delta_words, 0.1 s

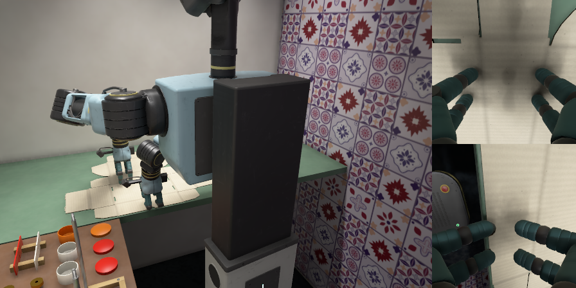R -217 586 918, -13 95 29, -38 -32 87, 20, tips 19 -18 109, 19 18 109, -19 18 109, -19 -18 109. L -362 592 1111, 0 100 -1, -40 1 92, 65, tips 19 44 131, 19 -37 130, -19 -48 131, -19 44 131. Base. Camera 607, 1 37 93, 100 -1 0

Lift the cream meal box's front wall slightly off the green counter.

R right 2 down 19 near 4 tipnear 3 tipright 1 close 1t500500500i500500500m500500500r500500500 L left 1 down 15 near 2 tipaway 1 open 6t500501501i500497501m500499500r500502500 B500500500
